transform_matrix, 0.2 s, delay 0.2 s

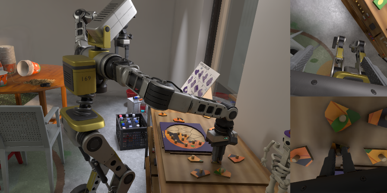R 263 -617 35, 0 0 -100, -94 34 -1, 16. L 287 184 310, 0 0 -100, 0 -100 0, 110. Base. Camera -435 -988 549, 59 73 -34, 79 -61 6
right matrix: -0.344 -0.939 0.005 0.263 -0.939 0.344 -0.002 -0.617 0.000 -0.005 -1.000 0.035; gripper: 0.016
left matrix: 1.000 -0.001 -0.001 0.287 -0.001 -1.000 -0.001 0.184 -0.001 0.001 -1.000 0.310; gripper: 0.110
base: 0.000 0.000 0.000

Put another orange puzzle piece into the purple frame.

right matrix: -0.344 -0.939 0.005 0.263 -0.939 0.344 -0.002 -0.617 0.000 -0.005 -1.000 0.043; gripper: 0.000
